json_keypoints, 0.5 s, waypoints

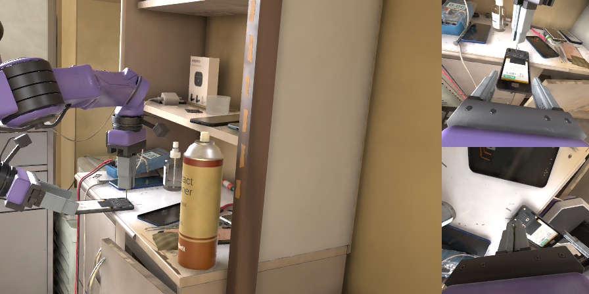R 587 53 51, 1 0 -100, -72 -70 -1, 7. L 459 53 18, 91 -5 -41, -5 -100 0, 72. Camera 237 -937 350, 50 84 -19, 86 -50 7
{"right": {"points": [586.8, 52.9, 171.3, 597.1, 62.6, 51.4, 577.9, 44.0, 51.2]}, "left": {"points": [349.5, 59.3, 66.6, 456.5, 7.5, 17.9, 461.3, 99.5, 17.8]}}

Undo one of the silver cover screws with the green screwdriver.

{"right": {"points": [587.3, 51.2, 169.6, 582.9, 60.3, 49.7, 592.4, 42.4, 49.6]}, "left": {"points": [349.7, 59.2, 66.6, 456.8, 9.0, 17.6, 461.4, 98.0, 17.5]}}
